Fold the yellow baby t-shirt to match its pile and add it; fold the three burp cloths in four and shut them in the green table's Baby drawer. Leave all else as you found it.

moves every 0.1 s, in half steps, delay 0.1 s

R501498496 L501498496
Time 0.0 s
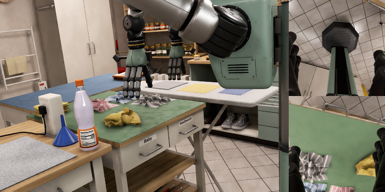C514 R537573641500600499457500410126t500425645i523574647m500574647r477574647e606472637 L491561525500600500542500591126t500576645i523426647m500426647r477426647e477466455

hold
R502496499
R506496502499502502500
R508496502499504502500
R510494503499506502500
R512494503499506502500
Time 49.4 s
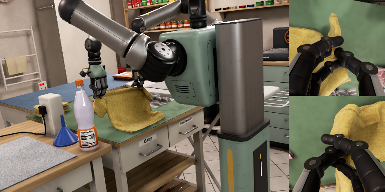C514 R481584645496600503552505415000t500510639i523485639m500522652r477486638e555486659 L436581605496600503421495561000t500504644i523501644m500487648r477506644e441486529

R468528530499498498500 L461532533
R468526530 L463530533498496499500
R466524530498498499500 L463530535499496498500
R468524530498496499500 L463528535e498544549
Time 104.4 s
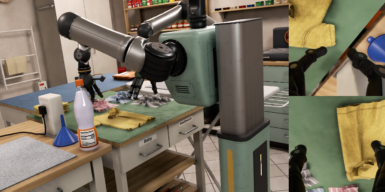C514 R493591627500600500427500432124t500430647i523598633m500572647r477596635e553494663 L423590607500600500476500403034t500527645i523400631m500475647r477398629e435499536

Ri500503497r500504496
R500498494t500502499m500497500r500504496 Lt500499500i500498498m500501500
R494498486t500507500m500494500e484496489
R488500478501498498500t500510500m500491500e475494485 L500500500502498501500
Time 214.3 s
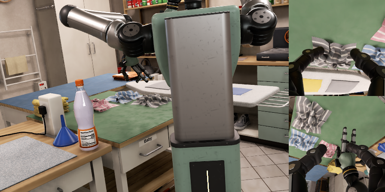C514 R525527656473596505488502401034t500473645i523603629m500525646r477603629e609457606 L475577660500598520415490551044t500533645i523395626m500471646r477397629e420488600

hold
hold
hold
L504496499
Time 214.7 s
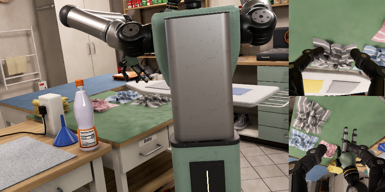C514 R525527656473596505488502401034t500473645i523603629m500525646r477603629e609457606 L474577660501598520415490551044t500533645i523395626m500471646r477397629e420488600

R505498497 L504496499500502500500 B500499501
R505498497500502500500 L504498499 B501499503
R506498495 L506498500 B501498505
R506498495500502500500 L506498502500502500500 B502497506
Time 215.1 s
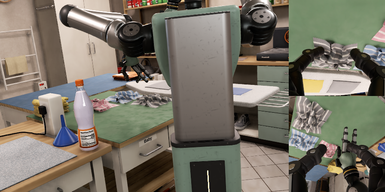C514 R525527656473596505488502401034t500473645i523603629m500525646r477603629e609457607 L475577660501598520415490551044t500533645i523395626m500471646r477397629e420488600

R507498496500504500500 L508498500 B502497507
R509498496 L510498501500504500500 B502497508
R510500495500504500500 L510498503500504500500 B502496510
R510500493500504500500 L510498503500504500500 B503495511
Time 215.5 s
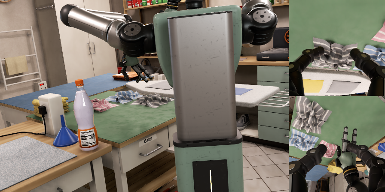C514 R525527656473596505488501401034t500473645i523603629m500525646r477603629e610457609 L474577660501598520415491551044t500533645i523395626m500471646r477397629e422487598

R512498495500504500500 L512498503500506500500 B503494512
R513498498499506502500 L513498506500506500500 B504494513
R514498496500506500500 L515498506500506500500 B504494514
R514500494500506500500 L515498506500506500500 B504493516
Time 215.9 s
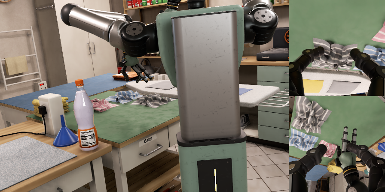C514 R525527656473596504488501401034t500473645i523603629m500525646r477603629e612457613 L474577660501598519415491551044t500533645i523395626m500471646r477397629e423487597

R514498494500506500500 L513498504500506500500 B504492517
R517498492500508500500 L517498505502506501500 B505492518
R517498492500508500500 L519498507502508501500 B505492518
R516498494500508500500 L517498507500508500500 B505492519
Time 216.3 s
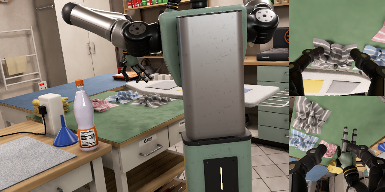C514 R525527655473596505488501401034t500473645i523603629m500525646r477603629e614457617 L474577660501598520415490551044t500533645i523395626m500471646r477397629e425486595

R516498494500508500500 L518498509500508500500 B505491520
R517498492500508500500 L518498509500508500500 B506491521
R521498493500508500500 L521498508500508500500 B506490522
R520498495500508500500 L521498508500508500500 B506490522
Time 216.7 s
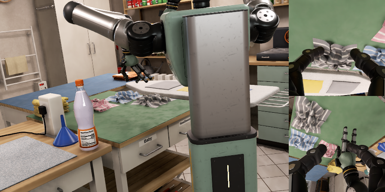C514 R524527655473596504488501401034t500473645i523603629m500525646r477603629e616457623 L474577660501598520415490551044t500533645i523395626m500471646r477397629e427485592

R519498493502508501500 L520498510500508500500 B506490523
R519500493502508501500 L522496511500510500500e516490517 B506490523
R519500493500510500500 L520498510500510500500e518488518 B506490524
R521498493500510500500 L522498511502510501500 B506490524
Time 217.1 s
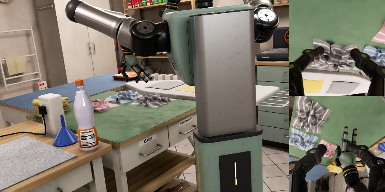C514 R524527655473596505488502401034t500473645i523603629m500525646r477603629e618457632 L474577659501598519414491551044t500533645i523395626m500471646r477397629e432483589

R521498493500510500500 L522498511502510501500 B507489524
R521498493500510500500 L522498511500510500500 B507489524
R523498494500508500500 L522498511500508500500 B507489525
R521500493500508500500 L522498511500508500500 B506489525
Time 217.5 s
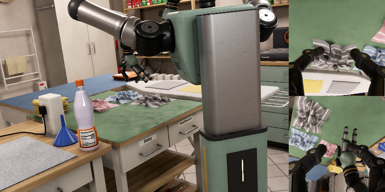C514 R524527655473596505489502401034t500473645i523603629m500525646r477603629e619457640 L473577659500598520414490551044t500533645i523395626m500471646r477397629e435482586

R521498493500510500500 L522498509500510500500 B506489524
R521498493500510500500 L522498509500510500500 B506490524
R521498493500510500500 L522496511500510500500 B507490524
R521500493500510500500 L521498512500510500500 B507489524
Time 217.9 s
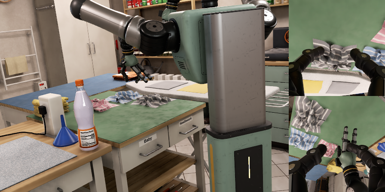C514 R524527655473596505489502401034t500473645i523603629m500525646r477603629e619457648 L473576659501598519414490551044t500533645i523395626m500471646r477397629e438482584

R520500495500508500500 L519500512500508500500 B506490523
R520498495499508502500 L522498511500508500500 B506490523
R519498493499508502500 L521496508502510501500 B506490522
R519498493500508500500 L521498508502508501500 B506490522
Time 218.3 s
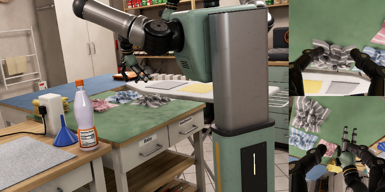C514 R523527655472596505489502401034t500473645i523603629m500525646r477603629e620457654 L473577659501598519414490550044t500533645i523395626m500471646r477397629e440482583

R518500495501508498500 L520498510500508500500 B505491521
R516500494500508500500 L516498509500508500500 B505491520
R516498494500508500500e511496497 L517498507500508500500 B505491520
R516498494498508499500 L517498507500508500500 B505492519
